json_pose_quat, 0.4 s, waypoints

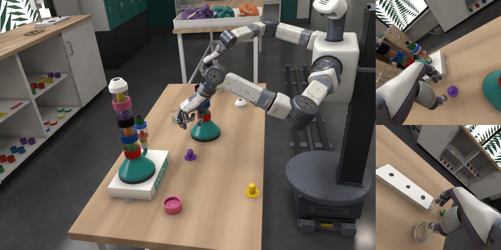R 660 0 105, 0 0 -100, 98 20 0, 52, tips 15 13 124, 24 80 126, 7 80 126, -10 40 66, -22 39 59. L 536 610 146, 0 0 -100, -90 -43 0, 41, tips 15 -20 124, 24 -75 125, 6 -75 125, -10 -40 66, -21 -39 60. Camera 95 1601 756, 37 -79 -49, -93 -37 -10
{"right": {"position": [0.660, 0.000, 0.105], "rotation": [0.001, 0.631, 0.775, 0.001], "gripper": 0.052, "thumb": [0.015, 0.013, 0.124], "index": [0.024, 0.080, 0.126], "middle": [0.007, 0.080, 0.126], "ring": [-0.010, 0.040, 0.066], "little": [-0.022, 0.039, 0.059]}, "left": {"position": [0.536, 0.610, 0.146], "rotation": [0.000, 0.847, -0.532, 0.000], "gripper": 0.041, "thumb": [0.015, -0.020, 0.124], "index": [0.024, -0.075, 0.125], "middle": [0.006, -0.075, 0.125], "ring": [-0.010, -0.040, 0.066], "little": [-0.021, -0.039, 0.060]}}

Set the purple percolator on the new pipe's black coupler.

{"right": {"thumb": [0.015, 0.014, 0.124], "index": [0.024, 0.081, 0.125], "ring": [-0.010, 0.040, 0.065], "little": [-0.021, 0.039, 0.060]}, "left": {"position": [0.548, 0.632, 0.058], "rotation": [-0.002, 0.835, -0.550, 0.000], "gripper": 0.042, "little": [-0.021, -0.039, 0.059]}}
